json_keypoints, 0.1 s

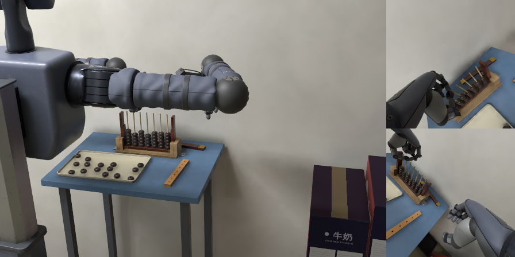R 500 -380 1078, 0 0 -100, 95 30 0, 33, tips 15 23 124, 21 71 126, 4 71 125, -12 72 122, -27 74 109. L 566 -85 1029, -1 0 -100, -100 10 1, 9, tips 18 -30 106, 18 -64 108, 6 -44 64, -10 -43 57, -22 -42 52. Camera -1049 -842 1707, 87 29 -39, 31 -95 -2
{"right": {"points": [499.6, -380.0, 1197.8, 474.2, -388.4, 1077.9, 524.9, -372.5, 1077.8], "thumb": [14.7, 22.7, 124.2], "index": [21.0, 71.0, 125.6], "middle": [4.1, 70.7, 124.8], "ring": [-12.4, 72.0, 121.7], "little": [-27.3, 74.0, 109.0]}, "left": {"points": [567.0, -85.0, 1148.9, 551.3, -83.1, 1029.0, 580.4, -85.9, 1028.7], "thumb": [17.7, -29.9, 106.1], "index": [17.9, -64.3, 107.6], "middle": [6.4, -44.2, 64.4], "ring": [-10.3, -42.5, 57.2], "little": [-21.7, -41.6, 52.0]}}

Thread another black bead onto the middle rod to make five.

{"right": {"points": [499.7, -379.7, 1197.9, 474.2, -388.1, 1077.9, 525.0, -372.1, 1077.8], "thumb": [14.6, 22.4, 124.2], "index": [21.0, 71.2, 125.6], "middle": [4.1, 70.9, 124.9], "ring": [-12.4, 72.0, 121.8], "little": [-27.2, 73.9, 109.0]}, "left": {"points": [590.0, -104.2, 1151.5, 579.6, -103.5, 1031.5, 599.5, -105.7, 1031.5], "thumb": [17.7, -34.4, 104.6], "index": [18.9, -58.3, 105.6], "middle": [6.4, -44.1, 64.5], "ring": [-10.5, -42.7, 56.9], "little": [-21.4, -41.6, 52.0]}}
